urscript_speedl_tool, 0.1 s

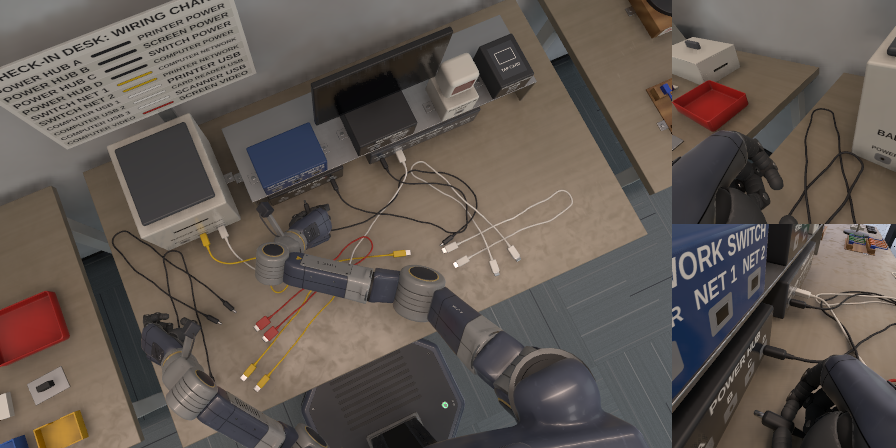R -63 1221 267, -18 88 43, 92 0 38, 0, tips 18 37 106, 18 59 109, 7 45 63, -10 42 56, -22 42 51. L -334 1123 16, 10 88 46, 98 0 -22, 13, tips 17 -27 107, 17 -67 108, 7 -43 74, -10 -40 66, -22 -39 59. Base. Camera 1996, 0 98 19, 100 0 0

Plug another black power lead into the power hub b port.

speedl(in_tool([0.035, -0.016, 0.020, 0.08, 0.00, -0.16]), a=5) # right
rq_move(255) # right
set_thumb([0.000, 0.000, 0.000]) # right
set_index([0.000, 0.000, 0.000]) # right
set_middle([0.000, 0.000, 0.000]) # right
set_ring([0.000, 0.000, 0.000]) # right
set_little([0.000, 0.000, 0.000]) # right
speedl(in_tool([0.000, 0.000, 0.000, 0.00, 0.00, 0.00]), a=5) # left
rq_move(219) # left
set_thumb([0.000, 0.000, 0.000]) # left
set_index([0.000, 0.000, 0.000]) # left
set_middle([0.000, 0.000, 0.000]) # left
set_ring([0.000, 0.000, 0.000]) # left
set_little([0.000, 0.000, 0.000]) # left
set_base([0.000, 0.000, 0.00])
